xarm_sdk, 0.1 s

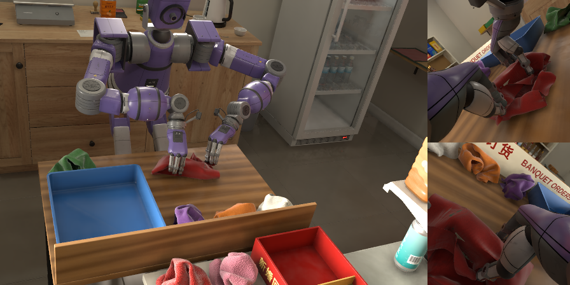R 522 -31 32, 0 0 -100, 97 -23 0, 44, tips 24 0 124, 22 61 128, 2 57 130, -12 54 122. L 498 97 39, 25 -29 -93, -61 70 -38, 0, tips 13 -41 125, 21 -51 126, 3 -48 126, -12 -47 121. Base. Camera 1686 -533 927, -75 40 -52, 38 91 16
right.set_servo_cartesian([522.2, -31.3, 31.6, 179.9, 0.0, 76.8])
right.set_gripper_position(390)
right.move_thumb(24.1, -0.1, 124.3)
right.move_index(22.5, 61.4, 128.3)
right.move_middle(2.0, 56.6, 129.7)
right.move_ring(-12.1, 53.9, 121.8)
left.set_servo_cartesian([497.6, 97.3, 39.0, -157.8, -0.1, -139.1])
left.set_gripper_position(0)
left.move_thumb(13.5, -40.5, 125.4)
left.move_index(21.4, -51.4, 126.0)
left.move_middle(2.6, -47.8, 126.3)
left.move_ring(-12.3, -46.6, 121.4)
base.move(0.0, 0.0, 0.0)

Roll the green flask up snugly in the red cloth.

right.set_servo_cartesian([522.1, -31.3, 25.6, 180.0, 0.2, 76.7])
right.set_gripper_position(258)
right.move_thumb(22.6, 54.9, 112.8)
right.move_index(18.5, 31.9, 116.3)
right.move_middle(4.5, 42.1, 121.2)
right.move_ring(-12.6, 54.4, 120.8)
left.set_servo_cartesian([498.5, 97.4, 38.7, -157.8, -0.2, -139.1])
left.move_thumb(16.6, -59.0, 119.0)
left.move_index(20.5, -40.8, 122.1)
left.move_middle(4.3, -42.6, 123.2)
left.move_ring(-12.3, -47.1, 121.4)
base.move(-0.1, 0.1, 0.0)
